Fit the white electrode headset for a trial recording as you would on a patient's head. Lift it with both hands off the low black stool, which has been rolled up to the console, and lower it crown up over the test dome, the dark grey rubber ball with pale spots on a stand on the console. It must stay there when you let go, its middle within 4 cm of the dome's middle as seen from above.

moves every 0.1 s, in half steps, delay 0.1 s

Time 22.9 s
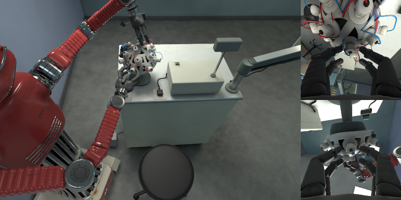C553 R479671425523503597403496523042t518471647i518529647m482529646r482471647e445667287 L497646469538592486494517598041t518529646i518471647m482472647r482533647e413645482

R481496429t500496500i500504500m500504500r500496500 L483460505t500504500i500495500m500495500r500501500
R482494432t500494500i500507500m500507500r500493500 L484462503t500507500i500493500m500493500r500504500
R484494439t500490500i500510500m500510500r500490500 L485466505t500510500i500490500m500490500r500508500
R487494448t500489500i500511500m500511500r500489500 L487470506t500511500i500489500m500489500r500510500
R491496467t500490500i500510500m500510500r500490500 L492480504t500509500i500490500m500490500r500509500
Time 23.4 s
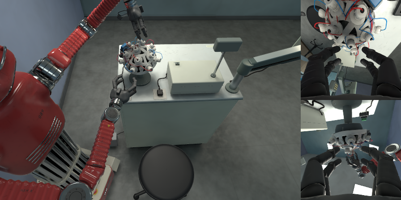C553 R475670408523503597403496524059t518462647i518537647m482537647r482463647e444668269 L494637471538592486494517598059t518538646i518462647m482463647r482538647e414642482

L496490501
R498498499
hold
hold
hold
hold
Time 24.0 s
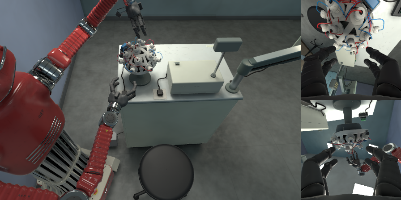C553 R474670405523503597403496523075t518454647i518545647m482545647r482455647e444668267 L493635471538592486494517598074t518545646i518455647m482455647r482545647e415641482

R498500499 L499500502
hold
hold
hold
L498498499
hold
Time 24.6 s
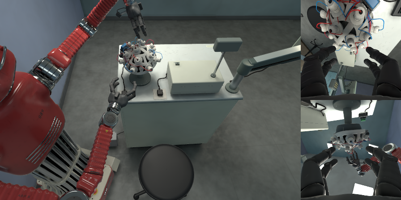C553 R474670405523503597403496523075t518454647i518545647m482545647r482455647e444668267 L493635471538592486494517598074t518545646i518455647m482455647r482545647e415642482

hold
hold
hold
hold
hold
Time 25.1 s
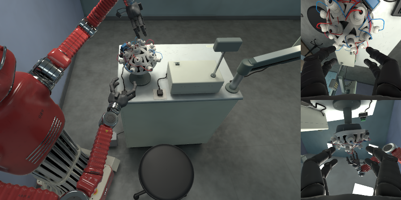C553 R474670405523503597403496523075t518454647i518545647m482545647r482455647e444668267 L493635471538592486494517598074t518545646i518455647m482455647r482545647e414642482

done
